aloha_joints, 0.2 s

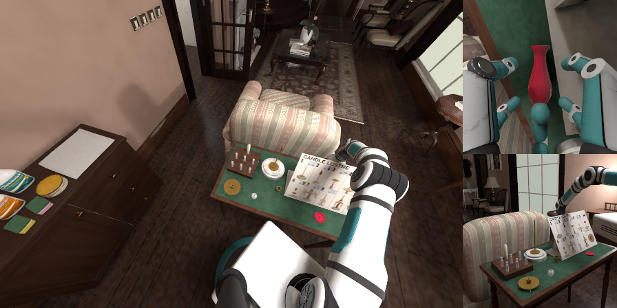R joints -9 75 52 0 53 -128, 750 111 827, 0 0 -100, -73 68 0, 67, tips 0 -63 147, 60 -20 147, 24 33 146, 13 -17 93, -38 -13 146. Torso joints 771. Base. Camera -4 236 1705, 40 38 -83, 69 -73 0
[-0.157, 1.305, 0.913, 0.007, 0.922, -2.241, 0.43, 0.000, -0.063, 0.147, 0.060, -0.020, 0.147, 0.024, 0.033, 0.146, 0.013, -0.017, 0.093, -0.038, -0.013, 0.146, 0.771, 0.000, 0.000, 0.000]

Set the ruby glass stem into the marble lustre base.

[-0.157, 1.350, 0.880, 0.007, 0.908, -2.241, 0.43, 0.000, -0.064, 0.147, 0.060, -0.020, 0.147, 0.024, 0.033, 0.146, 0.013, -0.017, 0.093, -0.039, -0.013, 0.146, 0.771, 0.000, 0.000, 0.000]
